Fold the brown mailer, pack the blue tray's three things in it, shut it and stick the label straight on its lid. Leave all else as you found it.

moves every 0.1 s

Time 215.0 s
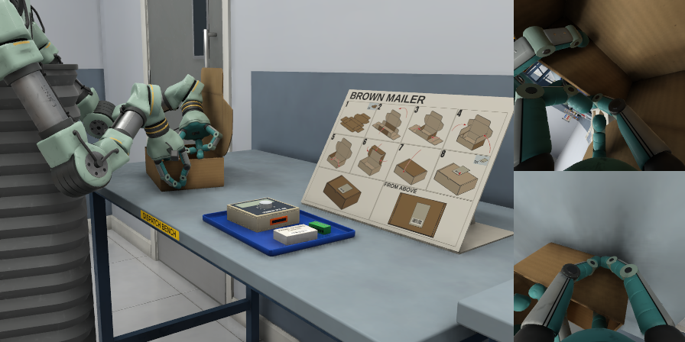C512 R450578586527591532404524514012t500496648i505506649m473515645e414555508 L464567596520575437505563577022t500481635i517491608m483490609e386544641

Rt500513493i484488489m506496498 Lt500554522
Rt500500498i497495497m502499501
Lt500553522
Ri497495498m501500502 Lt500554523
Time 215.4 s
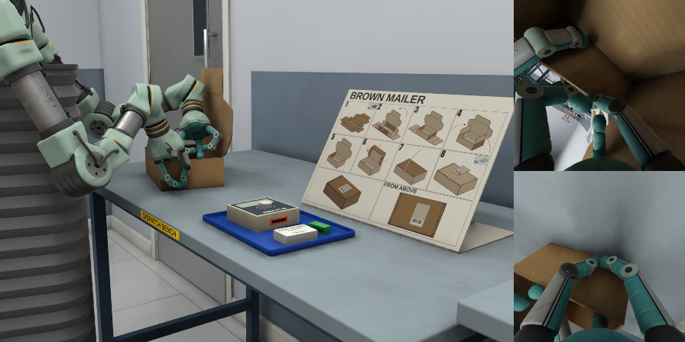C512 R450579587527591532404523514012t500494648i505505649m475515646e414555508 L464567596520575437505563577022t500481634i517491608m483490609e386544641

R500500501m502499501 Lt500553523
Ri497497498m503498500 Lt500556524
Rm504498500 Lt500553523
Rm504498500 Lt500556523
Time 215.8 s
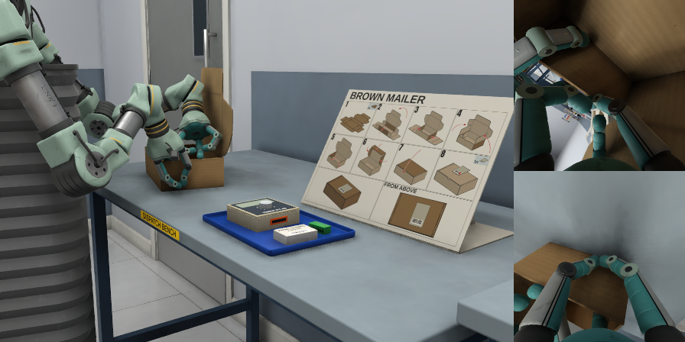C512 R450579587527591532404523514011t500493648i506504648m477513646e414555508 L464567596520575437505563577022t500481635i517491608m483490609e386544641

Rm504498500 Lt500554522
Rm504498500
Rm504497500 Lt500555523
Rm504497500 Lt500553523
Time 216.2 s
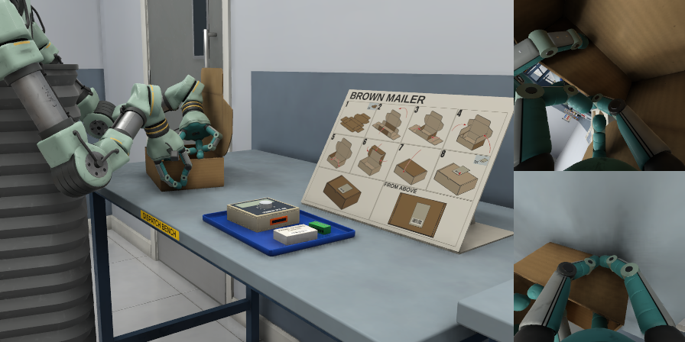C512 R450579587527591532404523514008t500493648i506504648m482511647e414555508 L464567596520575437505563577022t500481634i517491608m483490609e386544641

Rm504497500 Lt500555523
Rt500509495i488492492m509495495 Lt500554523
Rt500518489i477486483m519489488 Lt500555523
Rt500520488i475485481m521488487 Lt500553523
Lt500555523
Rt500518489 Lt500553523
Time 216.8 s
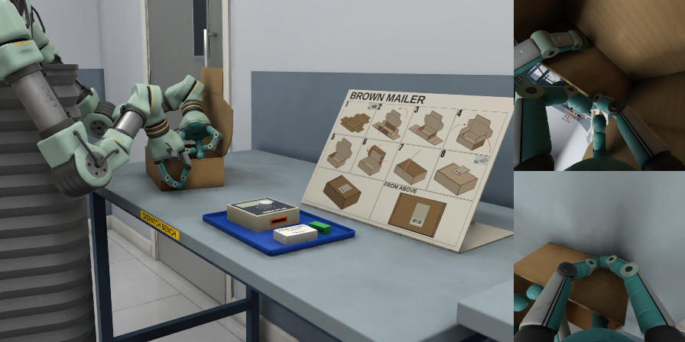C512 R450579587527591532404523514004t500495646i505504648m484509646e414555508 L464567596520575437505563577022t500481634i517491608m483490609e386544641

Lt500555523
Lt500553523
Lt500555523
Lt500553523
Lt500555523
Lt500553523
Lt500557524
Lt500553523
Lt500557524
Lt500554523
Lt500555523
R501500501 Lt500554523
hold
Rt500518489i475485480m521488487 Lt500555523
Rt500520487i472483477m523486485
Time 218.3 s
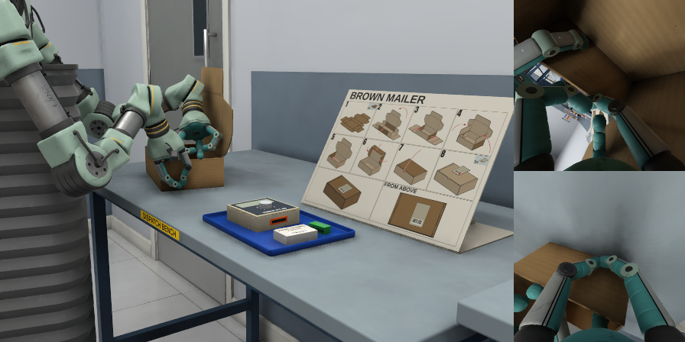C512 R450579587527591532404523514004t500496646i505504648m484509646e414555508 L464567596520575437505563577022t500481635i517491608m483490609e386544641

Rt500523485i470482474m526485482
Rt500524483i468481471m528484480 Lt500555523
Lt500554522
L496521500t500555523
Rt500523484m527484480 L496516499t500554522
L495511498t500555523
L495506497t500554522e499503496
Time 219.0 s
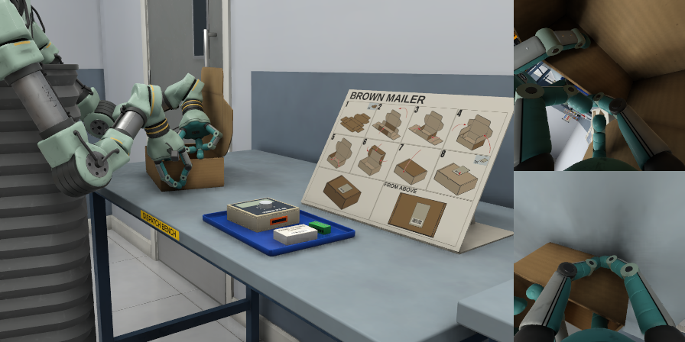C512 R450579587527591532404523514003t500496646i505504648m484509646e414555508 L464566596520576438505563578020t500485637i517491608m483490609e386543642

L495502496t500553521
L496499496t500551519
L497497496
L499495496t500544514
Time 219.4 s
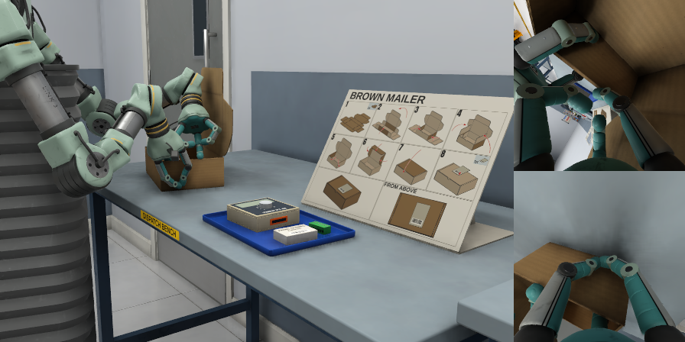C512 R450579587527591532404523514004t500496646i505504648m484509646e414555508 L463562594519576438504562578010t500499647i517491608m483490609e388542642

L500492497t500538512
R501500500 L500488498t500536509
L500484499t500531507
L499480500t500525505
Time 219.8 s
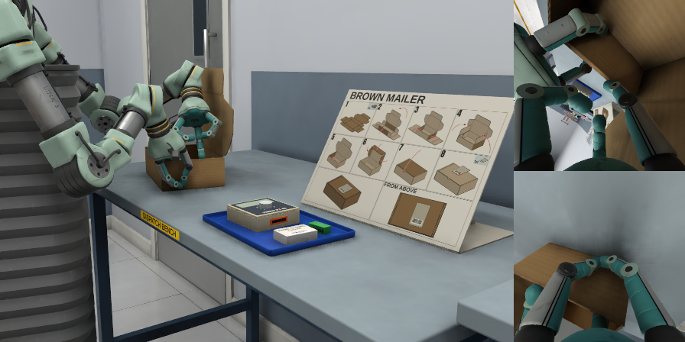C512 R450579587527591532404523514003t500496646i505504648m484509646e414555508 L464557593519577439504561579022t500519654i517491608m483490609e390540644

L499479501t500520503e508490506
L498487501t500515502
Ri469481472 L499496499t500482496
L499504499t500470492
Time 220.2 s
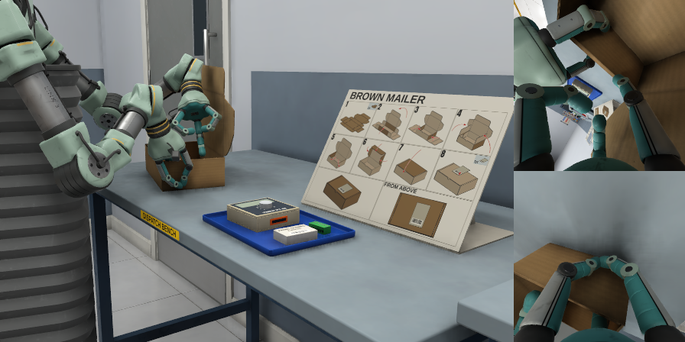C512 R450579587527591532404523514003t500496646i505504648m484509646e414555508 L463554594519578440504561579026t500526656i517491608m483490609e391538645

Rm526485481 L499507499t500470491
Rt500518489i475485480m521488487 L499505499t500483493
Rt500520487i473484477m523487485 Lt500492496
Rt500522485i470482474m526485482 Lt500496498
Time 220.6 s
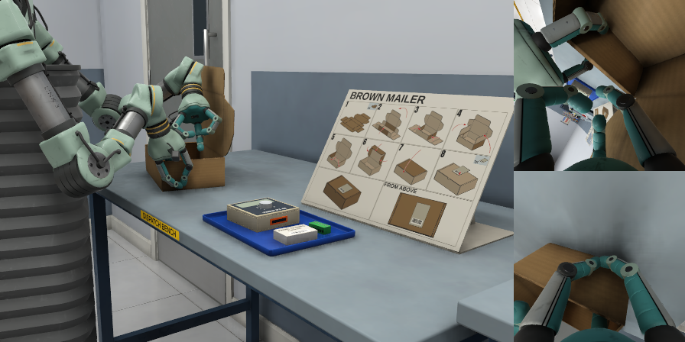C512 R450579587527591532404523514003t500495646i505504648m484509646e413555508 L464555594519578440504561579010t500502647i517491608m483490609e391539645

Rt500523484i469481472m527484481
hold
hold
R499499499t500522485i470482474m526485482
R499498499t500511491i482489484m519490489
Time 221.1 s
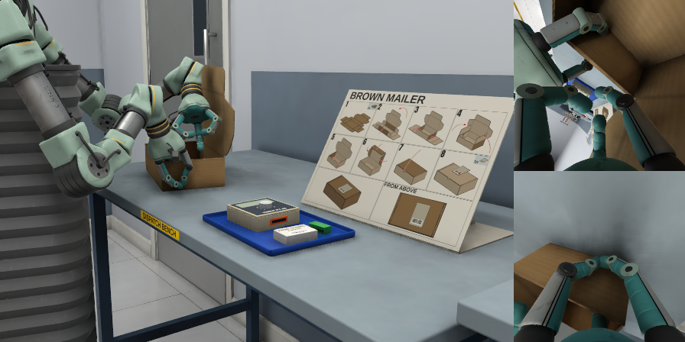C512 R450579587527591532404523514003t500495646i505504648m484509646e413555508 L463556594519578440504561579010t500500647i517491608m483490609e390539644

Rt500494498i501500495m506497497
R499497500t500484501i512507499m498501501
R499496500i512508500m497502501
Rt500488502i511508502m497503501
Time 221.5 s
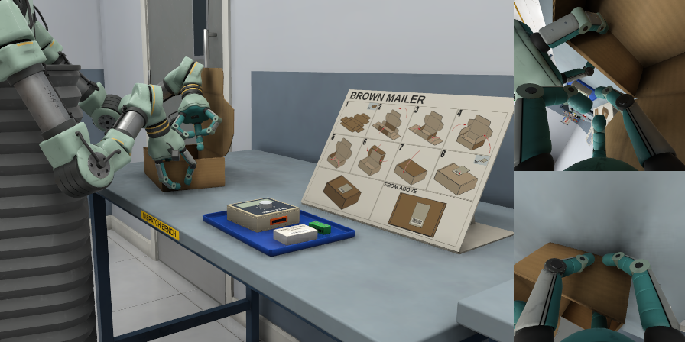C512 R450578587527591532404523514021t500481647i515509646m483510646e413555508 L463556594518578440504561579010t500500647i517491608m483490609e390539644

R500496500t500495500i506504501
Rt500499500m499501501
hold
R499499499m500499500
hold
Ri500499500
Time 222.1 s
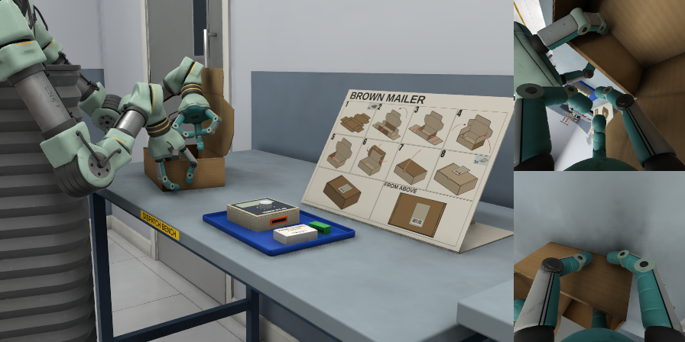C512 R450578587526591533404523514027t500479647i519511647m481510647e414555508 L463556594518578440504561579010t500500647i517491608m483490609e390539644

hold
hold
hold
hold
R498498499
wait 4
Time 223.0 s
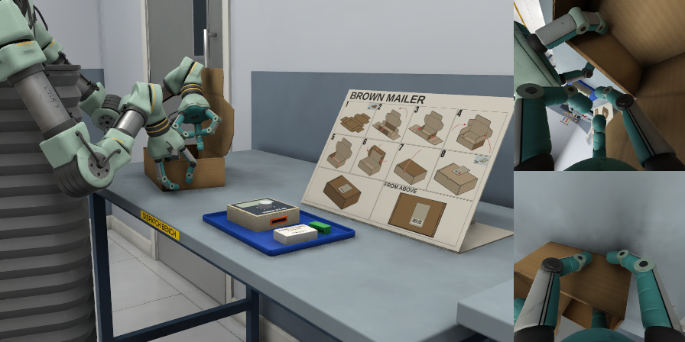C512 R450578587526591533404523514027t500479647i519510647m481510647e414555508 L463556594519578440504561579010t500500647i517491608m483490609e390539644

R499497499t500492500i507504500m493504500 L488496518508494504500
R499494499t500489500i509506500m491506500 L477493536516488508500
R499485498 L468491551522483512500e491472549
R499476498 L465492556524482513500e492465551
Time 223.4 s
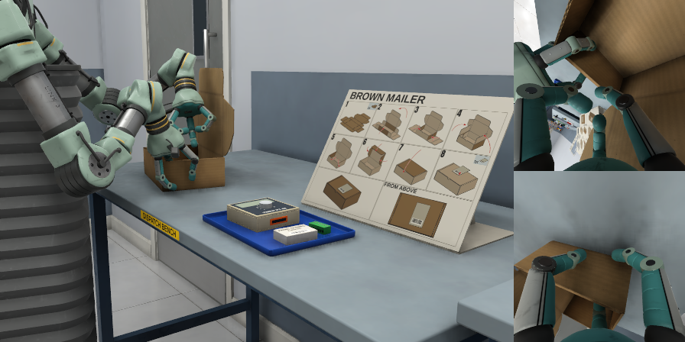C512 R450576587526591533404523514046t500469647i527515647m474515647e414555508 L457554605518588455489547588010t500500647i517491608m483490609e388535653

R498466498 L464496558525484514500e493461548
R498459498 L465499559525486515500e494459545
R501453497499500502500e532482513 L467505557524487515500e493463538
R505451495498500505500e558464502 L470513552521489513500
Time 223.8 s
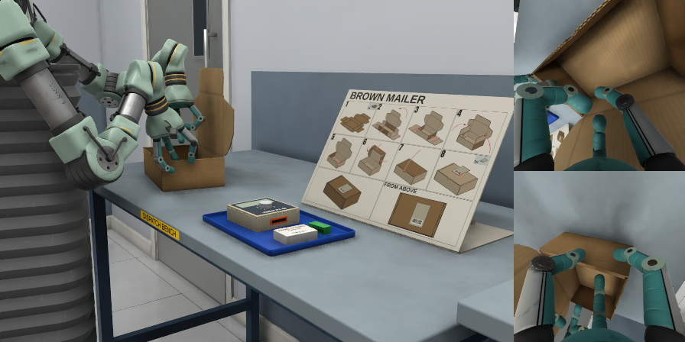C512 R450563586525591532403522514048t500468647i528516647m472516647e417553513 L446555624509598482469519593009t500500647i517491608m483490609e386523668

R515455491494500513500e584439490 L478526537515492510500
R526463485489500521500e592421482 L487538521509496506500
R539470477486501526500e583415478 L494546508
R548476469487501526500e561426479 L498549501
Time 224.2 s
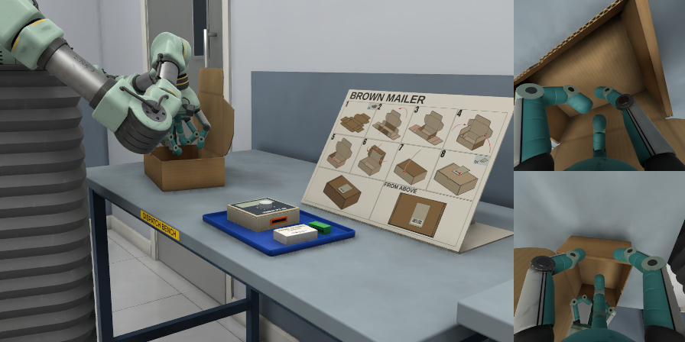C512 R458553582506597522401504512048t500468647i528516647m472516647e444532509 L442567632502600493463508593009t500500647i517491608m483490609e381524670

R554483464491501519500e539446476 L499546499
R556490460496500511500e522466475 L498541499
R558496459498499504500e510482477 L497531500
R559499458500498501500e504491483 L497522501
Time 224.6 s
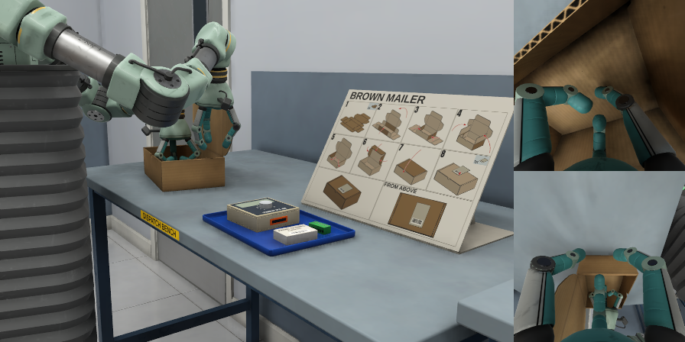C512 R475550570493599516401491512048t500468647i528516647m472516647e454518500 L442580632502600493463507593009t500500647i517491608m483490609e377533664

R559500458500498500500e502495490 L498515501
R556501460500498500500 L498513501
R540502471 L498515500
R523501483 L499516500t500504503
